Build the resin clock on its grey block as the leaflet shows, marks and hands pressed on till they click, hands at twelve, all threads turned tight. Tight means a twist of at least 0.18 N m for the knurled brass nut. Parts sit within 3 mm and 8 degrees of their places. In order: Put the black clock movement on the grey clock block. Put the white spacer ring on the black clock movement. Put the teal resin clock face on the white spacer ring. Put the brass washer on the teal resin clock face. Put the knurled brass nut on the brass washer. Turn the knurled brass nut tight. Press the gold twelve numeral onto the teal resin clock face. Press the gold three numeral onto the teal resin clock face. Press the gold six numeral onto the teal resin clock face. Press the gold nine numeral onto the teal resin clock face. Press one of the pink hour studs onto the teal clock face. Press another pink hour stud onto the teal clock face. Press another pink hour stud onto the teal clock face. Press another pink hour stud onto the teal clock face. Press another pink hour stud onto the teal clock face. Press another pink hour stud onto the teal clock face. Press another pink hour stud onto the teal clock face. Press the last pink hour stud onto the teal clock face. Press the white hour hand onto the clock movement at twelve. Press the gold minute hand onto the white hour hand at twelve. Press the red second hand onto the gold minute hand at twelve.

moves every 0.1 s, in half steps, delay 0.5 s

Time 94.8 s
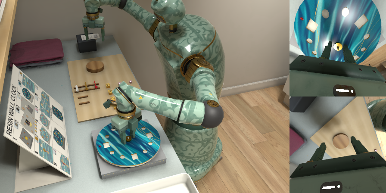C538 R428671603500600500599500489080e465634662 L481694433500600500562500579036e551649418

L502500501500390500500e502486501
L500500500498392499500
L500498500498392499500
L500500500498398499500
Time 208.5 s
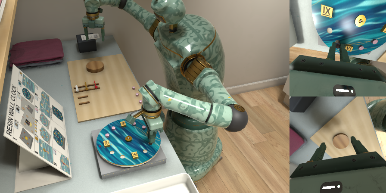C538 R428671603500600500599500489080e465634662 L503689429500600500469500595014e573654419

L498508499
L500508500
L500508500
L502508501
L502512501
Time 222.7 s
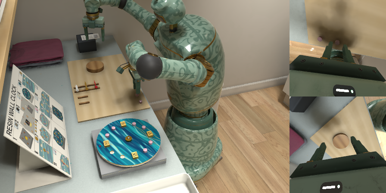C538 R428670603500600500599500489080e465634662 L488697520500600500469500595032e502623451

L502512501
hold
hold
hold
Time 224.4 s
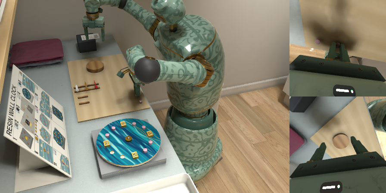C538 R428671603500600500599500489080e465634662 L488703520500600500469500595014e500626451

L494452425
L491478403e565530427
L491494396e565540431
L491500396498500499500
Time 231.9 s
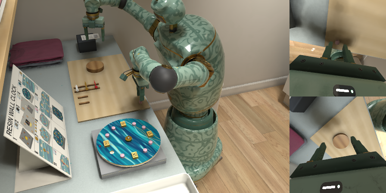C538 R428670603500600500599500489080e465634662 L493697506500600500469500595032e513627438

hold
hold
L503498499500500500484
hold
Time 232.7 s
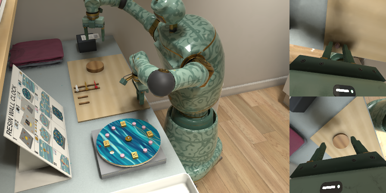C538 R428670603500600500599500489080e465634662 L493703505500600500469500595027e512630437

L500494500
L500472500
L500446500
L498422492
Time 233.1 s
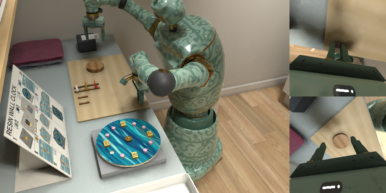C538 R428671603500600500599500489080e465634662 L493703505500600500469500595015e512630437

L495414476
L486436448
L478464423
L475486407
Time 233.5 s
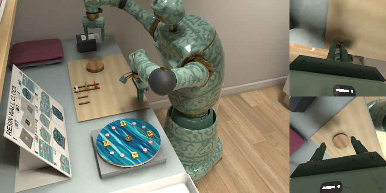C538 R428671603500600500599500489080e465634662 L492699505500600500469500595014e513629437

L473496402
L473500402
L473502402
L473502402
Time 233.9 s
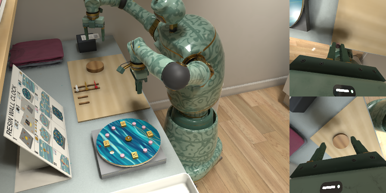C538 R428671603500600500599500489080e465634662 L489683495500600501469499595014e526623432

L473502402
L473502402
L473502399
L474502400
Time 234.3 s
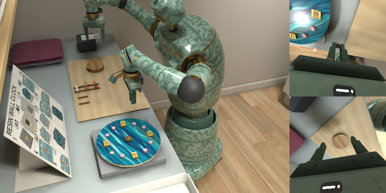C538 R428670603500600500599500489080e465634662 L484682476500600501469499595014e535629426

L473502402
L473502399
L473504402
L474512404499500502500
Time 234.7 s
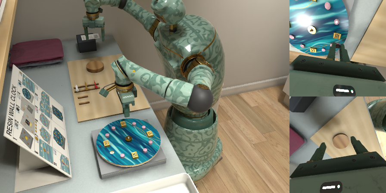C538 R428670603500600500599500489080e465634662 L477682452500600500469500595014e542636421

L478522414
L485534441
L494540474
L500528493
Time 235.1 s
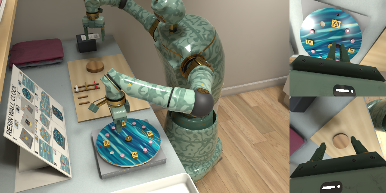C538 R428670603500600500599500489080e465634662 L471682431500600501469500595014e542639421

hold
hold
hold
L500504500
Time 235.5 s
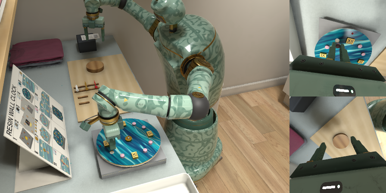C538 R428671603500600500599500489080e465634662 L467689418500600501469499595014e539643421

L497508501
L497508501
L498506499
L500508500
L500508500
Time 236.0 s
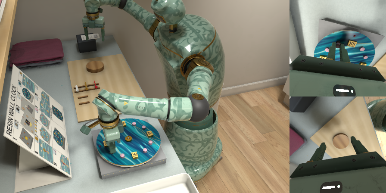C538 R428670603500600500599500489080e465634662 L467690418500600500469500595014e539644420

L500510500
L500514500
L500518500
L500520500
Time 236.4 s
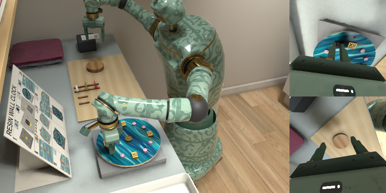C538 R428671603500600500599500489080e465634662 L466692418500600500469500595014e539645420

L501520498
hold
hold
L500510500
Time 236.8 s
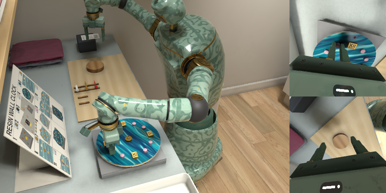C538 R428670604499600500599501489080e465634662 L466693418499600500469500595014e539645420

L500502500
L500500500
L500500500500500500513
hold
hold
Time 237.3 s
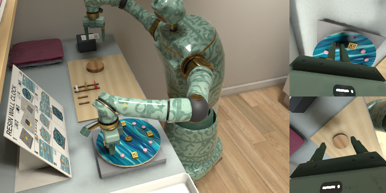C538 R428671604500600500599500489080e465634662 L466693418499600500469500595014e539645420

hold
L502492501
L498470503
L493448512500502500504
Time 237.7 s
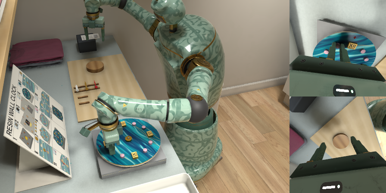C538 R428670603500600500599500489080e465634662 L466693418500600500469500595027e539645420

L486450533500512500500
L475466555500524500500
L464482571500532500500
L458494582500536500500
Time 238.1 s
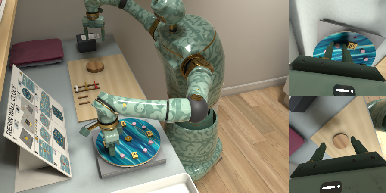C538 R428670603500600500599500489080e465634662 L466692418500600500469500595027e539645420

L458498589500538500500
L458498589500536500500
L456500588500536500500
L457500586502536501500
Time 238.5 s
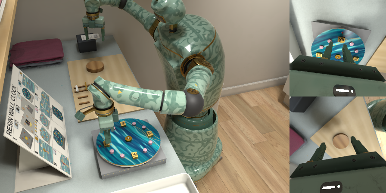C538 R428670603500600500599500489080e465634662 L460682429500600500484500599031e532640423

L456498588502538501500
L456498588502536501500
L458498589500536500500
L458500589500536500500
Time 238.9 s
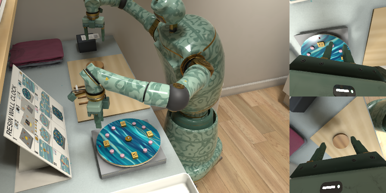C538 R428670603500600500599500489080e465634662 L452682446500600499509501600031e523638427

L456500588502536501500
L456498588501538503500
L457498586501536503500
L456498588502536501500
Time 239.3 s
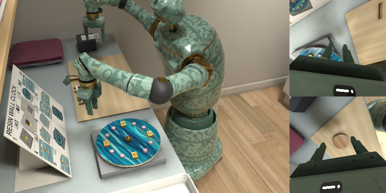C538 R428670603500600500599500489080e465634662 L441682468500600500540500592031e507637438

L457500586500536500500
L456498588499536502500
L456498588501536503500
L457498586501536503500
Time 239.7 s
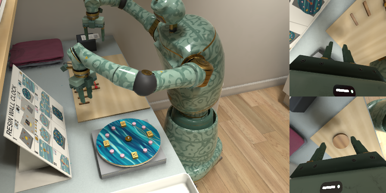C538 R428670603500600500599500489080e465634662 L433682485500600500561500579031e497638448

L457502584501538503500
L461508577499536502500
L469534563499526502500
L477558544500516504500
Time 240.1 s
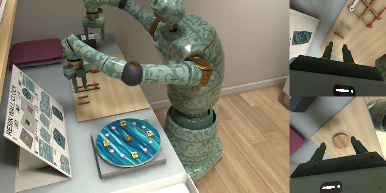C538 R428671603500600500599500489080e465634662 L423682504501600500580499559031e486640466

L487562523500508504500
L495552504
L498530499
hold
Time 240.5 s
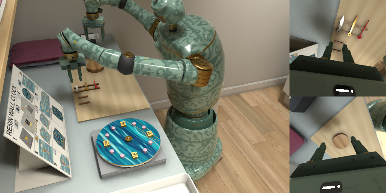C538 R428671603500600500599500489080e465634662 L415684522501600500593499536031e480643490

L501498498500500500500
hold
hold
L503510499
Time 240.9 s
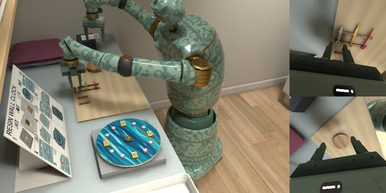C538 R428671603500600500599500489080e465634662 L412697527500600500595500531031e478650497

L503520499
L503522499500498500500
L502520501
L502512501
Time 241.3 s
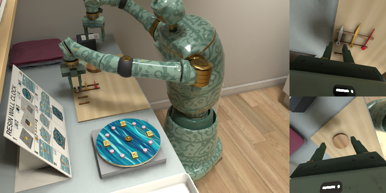C538 R428671603500600500599500489080e465634662 L412697527500600500595500530031e478650497

hold
hold
L502498501500500500469
hold
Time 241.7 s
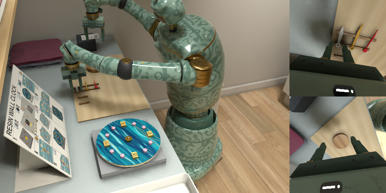C538 R428671603500600500599500489080e465634662 L413702527500600500595500531031e478653496

hold
hold
L503494499
L500468500
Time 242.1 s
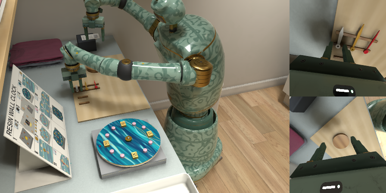C538 R428671603500600500599500489080e465634662 L413703527500600500595500531016e478654496

L501440498
L510420490500498500500e505452491
L518416476500494500500e507448467
L530440460500482500500
L541468445500470500500
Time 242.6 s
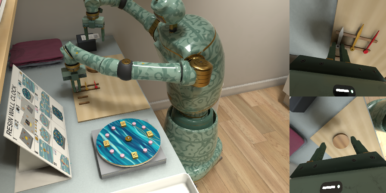C538 R428671603500600500599500489080e465634662 L413702527500600500595500531014e478653496

L551488432501464498500
L559496425502462497500
L561500422500462496500
L560500424499462497500
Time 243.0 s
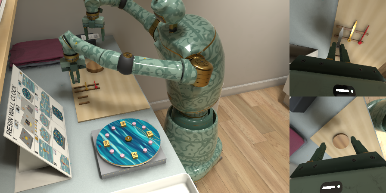C538 R428670603500600500599500489080e465634662 L415685523499600500594501535014e480642488

L559500425499464497500
L560500424501464498500
L561502422501462498500
L560500424499462497500
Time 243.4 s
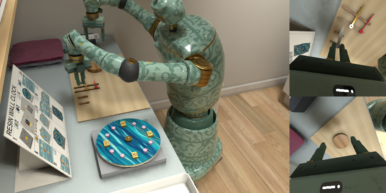C538 R428671603500600500599500489080e465634662 L424682511499600500583501555014e484640470

L559500425499464497500
L557500424501464498500
L558500423501462498500
L560500424499462497500
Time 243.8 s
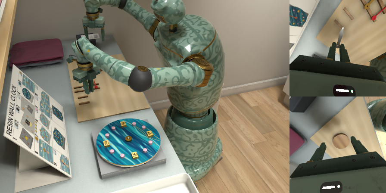C538 R428671603500600500599500489080e465634662 L437682494499600500565501576014e495637451

L559500425499464497500
L559500425498464499500
L558500423498462499500
L558500423499462497500
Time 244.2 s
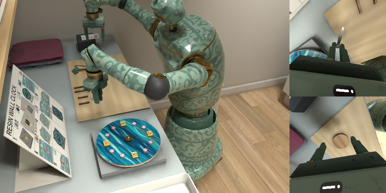C538 R428671603500600500599500489080e465634662 L449682478499600500541500591014e509636437

L559500425501464498500
L558502427500464500500
L553504431498462499500
L546506441499466497500
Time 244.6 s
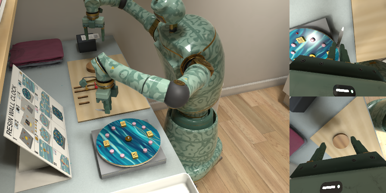C538 R428671603500600500599500489080e465634662 L461682461499600500515500599014e525636427

L534516457499478497500
L523524472498490499500
L512516486
hold
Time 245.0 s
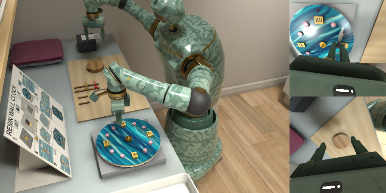C538 R428670603500600500599500489080e465634662 L475682442499600500483500599014e545640420

hold
hold
L501500498
L504502498
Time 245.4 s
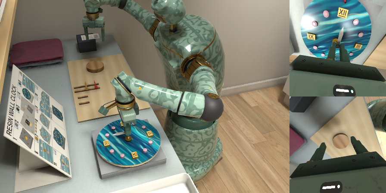C538 R428671603500600500599500489080e465634662 L481686434500600500470500595014e551643419

L504506498
L503508499
L500506500
L500506500
L502508501
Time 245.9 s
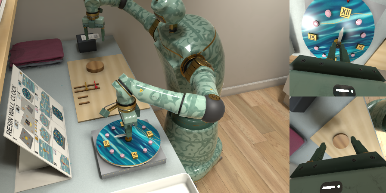C538 R428671603500600500599500489080e465634662 L481687433500600500470500595014e552643419

L502508501
L502506501
L500504500
L500504500
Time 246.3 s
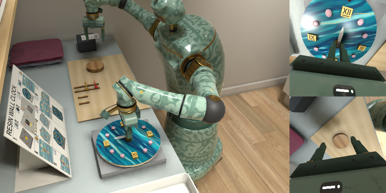C538 R428671603500600500599500489080e465634662 L481688433500600500470500595014e552644419

L500506500
hold
L500500500
hold
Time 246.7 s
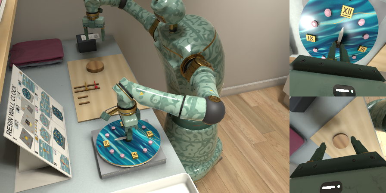C538 R428670603500600500599500489080e465634662 L482690433500600500470500595014e552645419

hold
hold
hold
hold
hold
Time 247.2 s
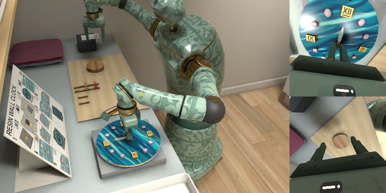C538 R428671603500600500599500489080e465634662 L481690433500600500470500595014e552645419

L502496501
hold
L500498500
hold
L500500500
L500502500
L502504501
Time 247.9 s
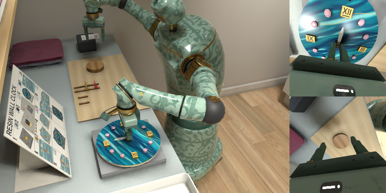C538 R428670603500600500599500489080e465634662 L481690433500600500470500595014e552645419

L502506501
L500504500
hold
hold
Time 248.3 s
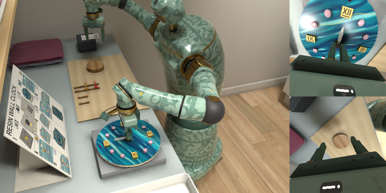C538 R428670603500600500599500489080e465634662 L481690433500600500470500595014e552645419

L500502500
L500506500
L502508501
L502512501
L502516501
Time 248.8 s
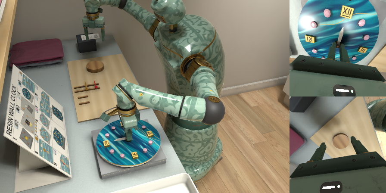C538 R428670603500600500599500489080e465634662 L481691433500600500470500595014e552645418

L502518501
hold
hold
L500508500
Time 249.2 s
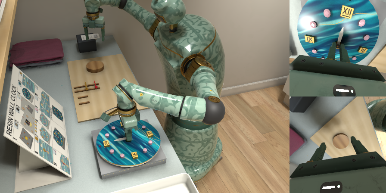C538 R428670603500600500599500489080e465634662 L481691433500600499470501595014e552645418

L500500500
hold
L500498500500500500513
hold
hold
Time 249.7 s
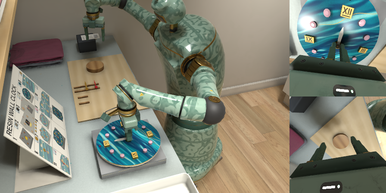C538 R428671604500600500599500489080e465634662 L481691433500600499470501595014e552645418

hold
hold
hold
L502496501
L499474506
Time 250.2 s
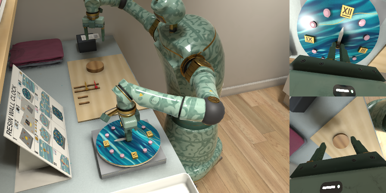C538 R428670603500600500599500489080e465634662 L481691433500600500470500595014e552645418

L491452516500502500504
L481454533500514500500
L471472550500528500500
L462488566500534500500
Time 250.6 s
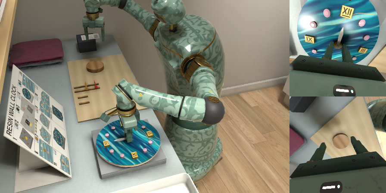C538 R428670603500600500599500489080e465634662 L481691433500600500470500595027e552645418

L457496575502536501500
L456498576502536501500
L453498577502536501500
L454500575500536500500
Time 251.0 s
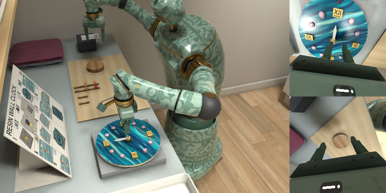C538 R428670603500600500599500489080e465634662 L477683440500600500480501598031e546640420

L455500578500536500500
L455498578502536501500
L455498578501536503500
L453500577501536503500
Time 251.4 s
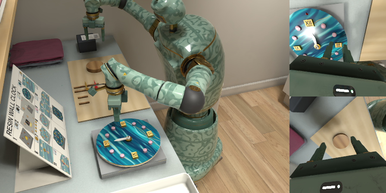C538 R428670603500600500599500489080e465634662 L469682455500600500504500600031e535637423

L453500577502536501500
L454498580502536501500
L455500578500536500500
L454498575501536503500
